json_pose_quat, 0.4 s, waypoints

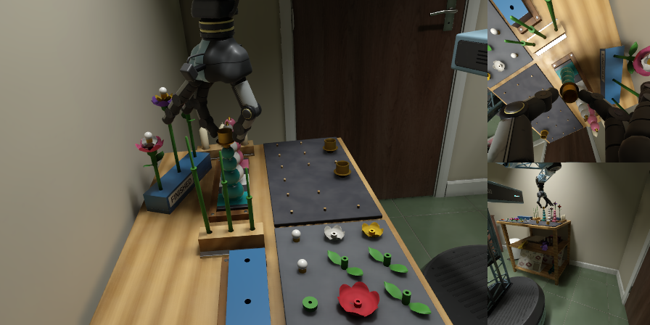R 153 799 986, 4 3 -100, 78 62 5, 35, tips 0 -31 175, 30 124 157, 0 28 178, -30 125 157. Base. Camera -502 951 1252, 86 -24 -46, -32 -94 -10
{"arm": {"position": [0.153, 0.799, 0.986], "rotation": [0.012, 0.434, 0.900, 0.024], "gripper": 0.035, "thumb": [0.000, -0.031, 0.175], "index": [0.030, 0.124, 0.157], "middle": [0.000, 0.028, 0.178], "ring": [-0.030, 0.125, 0.157]}, "base": [0.000, 0.000, 0.000]}

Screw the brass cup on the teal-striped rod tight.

{"arm": {"position": [0.154, 0.798, 0.986], "rotation": [0.005, 0.193, 0.981, 0.025], "middle": [0.000, 0.027, 0.178], "ring": [-0.030, 0.124, 0.157]}}
